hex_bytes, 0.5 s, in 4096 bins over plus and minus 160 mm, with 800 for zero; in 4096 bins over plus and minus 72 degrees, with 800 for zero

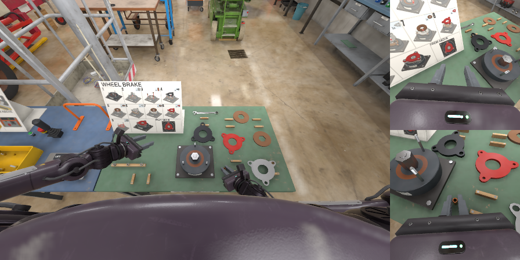R 151 679 202, -30 67 67, 91 0 41, 13. L -228 571 307, 50 59 64, 79 0 -62, 46. Base. Head 0 57. Camera 708, 0 84 54, 100 0 0

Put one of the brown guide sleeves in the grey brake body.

9A477171080780B7F3FF9800800800800800800950800800800800800
